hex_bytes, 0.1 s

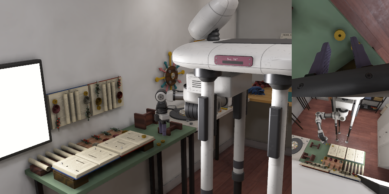R 67 656 1710, 0 100 0, 32 0 -95, 38. Base. Camera 723, -1 25 97, 100 5 0

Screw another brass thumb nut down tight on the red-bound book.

7FF7FC803800800800A87800800800
